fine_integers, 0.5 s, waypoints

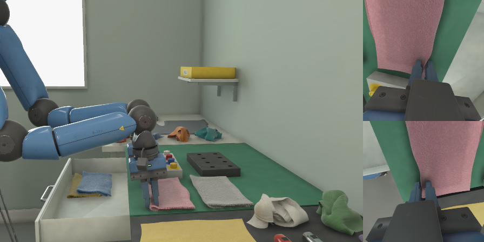R 554 -153 818, 11 0 -99, 99 -1 11, 13. L 558 27 817, 11 0 -99, -99 0 -11, 13. Base. Camera 450 -1079 1181, 19 97 -15, 98 -19 1
55400,-15273,81761,21739,21578,1216,1291,55848,2694,81733,-21638,21632,-1124,1294,0,0,0

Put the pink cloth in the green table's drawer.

55798,-15376,81541,21758,21604,1198,691,56369,2701,81663,-21644,21641,-1140,694,-10,0,-2
